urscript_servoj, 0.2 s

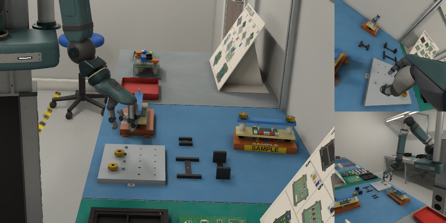R joints -52 37 134 -31 1, 327 363 82, 2 5 -100, 63 77 5, 24, tips 15 19 125, 16 73 126, 6 43 74. Torso joints 748. Base. Camera 1731 137 679, -91 22 -36, 22 97 4
servoj([-0.9020, 0.6485, 2.3398, -0.5448, 0.0172])
rq_move(190)
set_thumb([0.015, 0.019, 0.125])
set_index([0.016, 0.073, 0.126])
set_middle([0.006, 0.043, 0.074])
set_torso([0.748])
set_base([0.000, 0.000, 0.0000])

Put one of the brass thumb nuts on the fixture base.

servoj([-0.8229, 0.6970, 2.2974, -0.5601, -0.0003])
rq_move(206)
set_thumb([0.015, 0.024, 0.124])
set_index([0.016, 0.069, 0.125])
set_base([0.000, 0.000, -0.0001])
